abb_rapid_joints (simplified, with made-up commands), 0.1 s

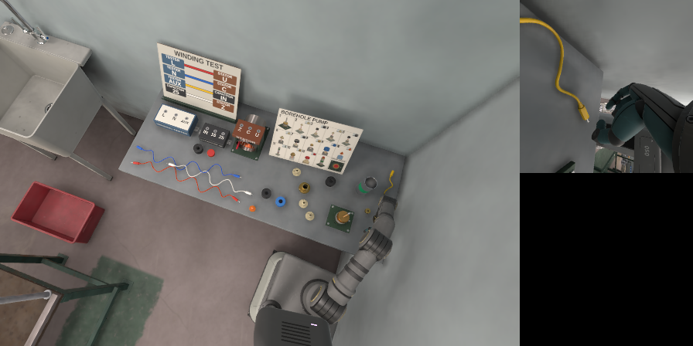R joints 15 62 -2 74 -18 89 114, 388 -146 46, -40 38 -84, -69 -73 0, 13, tips 14 21 91, 14 58 92, 5 36 63. Torso joints 596. Base. Camera 68 286 1416, 29 11 -95, 40 -92 2
MoveAbsJ [14.7,62.0,-1.8,73.9,-17.9,88.8,113.5], v10, fine, tool0;
g_MoveTo 13.4;
Set_thumb [14.1,21.1,90.6];
Set_index [14.5,58.0,91.7];
Set_middle [4.8,36.2,62.7];
Set_torso [595.6];
Set_base [0.0,0.0,0.0];

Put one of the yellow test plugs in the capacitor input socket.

MoveAbsJ [14.6,62.7,-1.9,73.5,-18.0,88.4,113.6], v50, fine, tool0;
g_MoveTo 14.2;
Set_thumb [14.1,20.3,91.1];
Set_index [14.4,58.1,91.7];
Set_middle [4.8,36.2,62.8];
